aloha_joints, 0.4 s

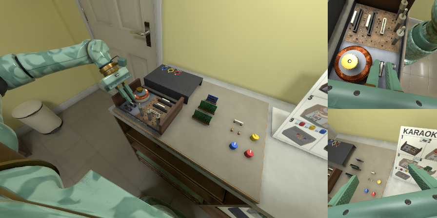R joints 95 61 -30 124 -138 127 -9, 478 -275 1179, 66 24 -71, 34 -94 0, 110. L joints 94 76 -85 103 -86 93 -105, 451 312 919, -9 -57 -82, -99 17 0, 14. Torso joints 234. Base. Head 24 49. Camera 183 32 1264, 59 27 -76, 41 -91 0
[1.648, 1.325, -1.475, 1.806, -1.505, 1.628, -1.824, 0.13, 1.656, 1.063, -0.530, 2.159, -2.406, 2.219, -0.149, 1.00, 0.234, 0.000, 0.000, 0.000, 0.420, 0.862]

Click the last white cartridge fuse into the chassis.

[1.716, 1.142, -1.400, 1.845, -1.536, 1.639, -1.558, 0.13, 1.656, 1.062, -0.530, 2.158, -2.406, 2.219, -0.149, 1.00, 0.234, 0.000, 0.000, 0.000, 0.420, 0.861]
